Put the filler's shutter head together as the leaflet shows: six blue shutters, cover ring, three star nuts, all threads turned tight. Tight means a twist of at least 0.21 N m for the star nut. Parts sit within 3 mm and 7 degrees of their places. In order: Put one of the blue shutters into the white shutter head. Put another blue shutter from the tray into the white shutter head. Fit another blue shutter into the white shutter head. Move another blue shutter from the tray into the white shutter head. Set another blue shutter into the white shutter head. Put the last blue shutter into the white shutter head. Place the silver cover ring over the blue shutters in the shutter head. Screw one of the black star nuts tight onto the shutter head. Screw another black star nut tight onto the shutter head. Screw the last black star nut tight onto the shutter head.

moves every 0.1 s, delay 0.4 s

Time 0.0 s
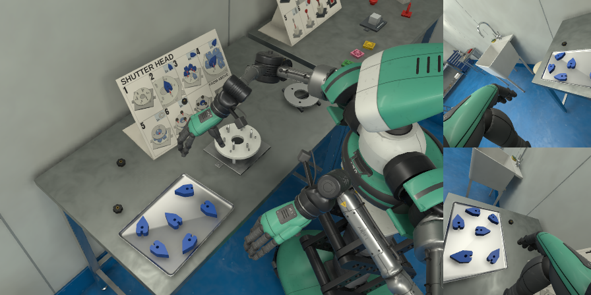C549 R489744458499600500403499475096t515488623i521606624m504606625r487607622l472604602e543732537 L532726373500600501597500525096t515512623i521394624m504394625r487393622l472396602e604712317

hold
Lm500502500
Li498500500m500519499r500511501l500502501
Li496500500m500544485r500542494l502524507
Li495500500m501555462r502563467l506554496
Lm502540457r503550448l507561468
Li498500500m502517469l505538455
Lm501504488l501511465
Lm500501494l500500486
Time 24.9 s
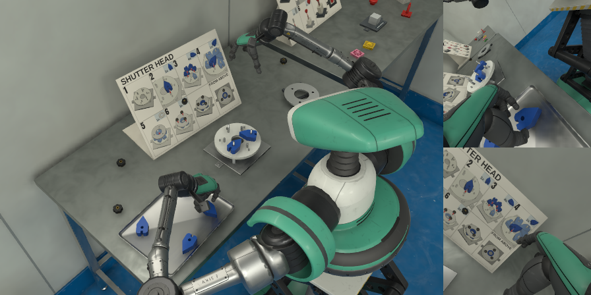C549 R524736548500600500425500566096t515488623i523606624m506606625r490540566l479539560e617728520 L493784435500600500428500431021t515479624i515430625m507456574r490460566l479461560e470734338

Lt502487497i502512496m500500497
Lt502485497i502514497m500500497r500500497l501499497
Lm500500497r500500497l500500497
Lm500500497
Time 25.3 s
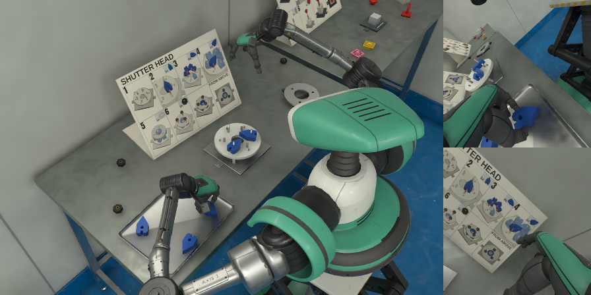C549 R524736548500600500425500566096t515488623i523606624m506606625r490540566l479539560e617728520 L493785435500600500428500430019t515479625i515433626m507456573r490460565l479461559e470734337

Li502514496m500500497r500500497l500500498
L500499500
L500491500t501485497m500500497r499499497l500499498
L501480502500499500500
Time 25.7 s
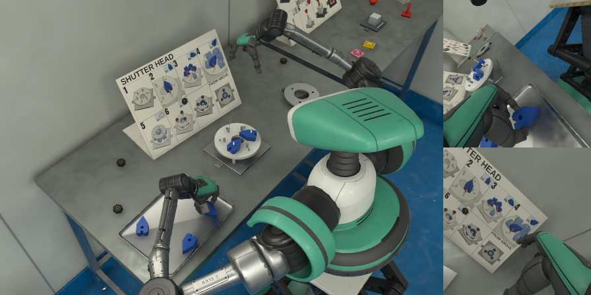C549 R524736548500600500425500566096t515488623i523606624m506606625r490540566l479539560e617728520 L493785435500600500428500430018t515478624i515433626m507456569r491460561l479461555e470734337

L503469512500496500500t501486497m500500497l500499498
L505465524500493500500
L507468539500489500500m500499498r500499499l500499499e488496535
L510473551500485500500e487496546
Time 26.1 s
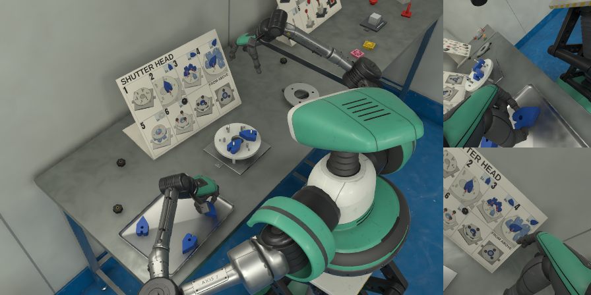C549 R524736548500600500425500566096t515488623i523606624m506606625r490540566l479539560e617728520 L493783435500600500428500430019t515478624i516433625m507456566r490459558l479460553e470733337

L512476556500484500500e489496552
L512478557501484500500r500498499e493494553
L512480557501484501500
L512483558501483501500
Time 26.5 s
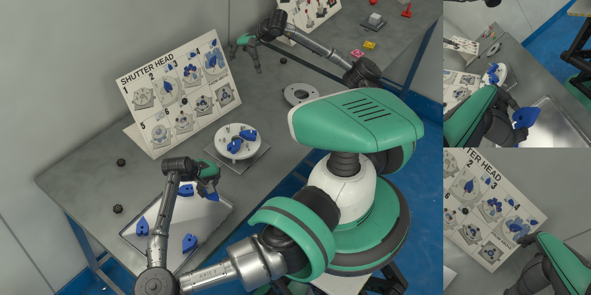C549 R524736548500600500425500566096t515488623i523606624m506606625r490540566l479539560e617728520 L496770447500600499437500422019t515478624i516433625m507455563r490459557l478459551e466731351

L513489559501483500500
L512496558501484500500
L510506549501486501500
L507515537501489501500
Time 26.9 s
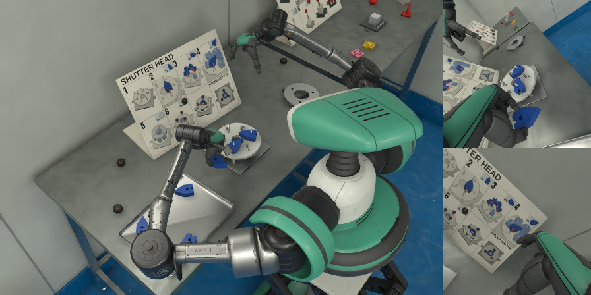C549 R524736548500600500425500566096t515488623i523606624m506606625r490540566l479539560e617728520 L501761470500600499457499410019t515478624i516433625m507455563r490457556l478458551e465728374

L504519520501493501500
L501518508501496500500
L500512501501498500500e500502499
L500505500
